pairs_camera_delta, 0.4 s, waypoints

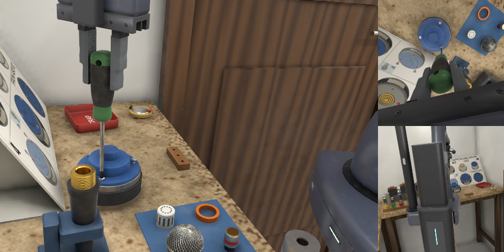R -120 -68 518, -11 90 43, 93 24 -28, 33. Camera 392, 11 -90 -42

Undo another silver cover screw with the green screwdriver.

position x=-2 y=+3 z=-1 rotation rx=+5.6 ry=-47.9 rz=-22.9 grip=-9
